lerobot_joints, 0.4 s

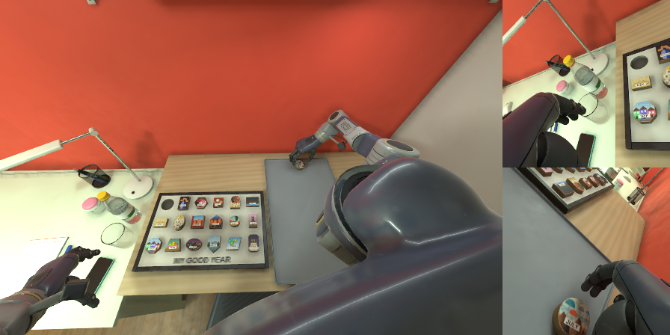R joints 71 71 -95 33 120 -85 -113, 427 -519 49, 1 2 -100, 33 94 2, 66, tips 15 6 124, 24 87 125, 6 87 125, -10 40 66, -21 39 60. L joints 107 62 -99 141 46 -75 33, 330 271 187, 0 0 -100, -100 0 0, 96, tips 15 12 123, 21 -106 124, 4 -106 125, -13 -107 122, -28 -104 102. Torso joints 639. Base. Head -31 52. Camera 97 -39 673, 53 -31 -79, -51 -86 0
{"right_j1.pos": 70.6, "right_j2.pos": 71.4, "right_j3.pos": -94.8, "right_j4.pos": 33.3, "right_j5.pos": 120.1, "right_j6.pos": -85.3, "right_j7.pos": -113.4, "right_grip.pos": 68, "right_thumb_x.pos": 15.0, "right_thumb_y.pos": 6.4, "right_thumb_z.pos": 124.4, "right_index_x.pos": 23.6, "right_index_y.pos": 86.7, "right_index_z.pos": 125.4, "right_middle_x.pos": 6.5, "right_middle_y.pos": 87.3, "right_middle_z.pos": 125.1, "right_ring_x.pos": -9.7, "right_ring_y.pos": 40.4, "right_ring_z.pos": 65.9, "right_little_x.pos": -21.0, "right_little_y.pos": 38.7, "right_little_z.pos": 60.0, "left_j1.pos": 106.7, "left_j2.pos": 61.8, "left_j3.pos": -98.7, "left_j4.pos": 141.2, "left_j5.pos": 45.6, "left_j6.pos": -74.8, "left_j7.pos": 32.8, "left_grip.pos": 100, "left_thumb_x.pos": 15.0, "left_thumb_y.pos": 12.0, "left_thumb_z.pos": 123.1, "left_index_x.pos": 21.1, "left_index_y.pos": -105.7, "left_index_z.pos": 124.2, "left_middle_x.pos": 4.0, "left_middle_y.pos": -106.2, "left_middle_z.pos": 125.3, "left_ring_x.pos": -12.6, "left_ring_y.pos": -106.9, "left_ring_z.pos": 121.5, "left_little_x.pos": -28.2, "left_little_y.pos": -104.4, "left_little_z.pos": 102.2, "t1.pos": 638.9, "forward.pos": 0.0, "left.pos": 0.0, "turn_left.pos": 0.0, "pan.pos": -30.6, "tilt.pos": 51.9}

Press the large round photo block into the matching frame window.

{"right_j1.pos": 70.0, "right_j2.pos": 70.7, "right_j3.pos": -94.6, "right_j4.pos": 32.4, "right_j5.pos": 119.8, "right_j6.pos": -84.9, "right_j7.pos": -114.3, "right_grip.pos": 66, "right_thumb_x.pos": 15.1, "right_thumb_y.pos": 9.0, "right_thumb_z.pos": 124.4, "right_index_x.pos": 23.6, "right_index_y.pos": 83.8, "right_index_z.pos": 125.4, "right_middle_x.pos": 6.5, "right_middle_y.pos": 84.3, "right_middle_z.pos": 125.1, "right_ring_x.pos": -9.8, "right_ring_y.pos": 40.4, "right_ring_z.pos": 65.8, "right_little_x.pos": -20.8, "right_little_y.pos": 38.6, "right_little_z.pos": 60.1, "left_j1.pos": 106.6, "left_j2.pos": 61.8, "left_j3.pos": -98.7, "left_j4.pos": 141.1, "left_j5.pos": 45.6, "left_j6.pos": -74.8, "left_j7.pos": 32.8, "left_grip.pos": 100, "left_thumb_x.pos": 15.0, "left_thumb_y.pos": 12.0, "left_thumb_z.pos": 123.1, "left_index_x.pos": 21.1, "left_index_y.pos": -105.7, "left_index_z.pos": 124.2, "left_middle_x.pos": 4.0, "left_middle_y.pos": -106.2, "left_middle_z.pos": 125.3, "left_ring_x.pos": -12.6, "left_ring_y.pos": -106.9, "left_ring_z.pos": 121.5, "left_little_x.pos": -28.2, "left_little_y.pos": -104.4, "left_little_z.pos": 102.2, "t1.pos": 638.8, "forward.pos": 0.1, "left.pos": 0.0, "turn_left.pos": 0.0, "pan.pos": -30.6, "tilt.pos": 51.9}
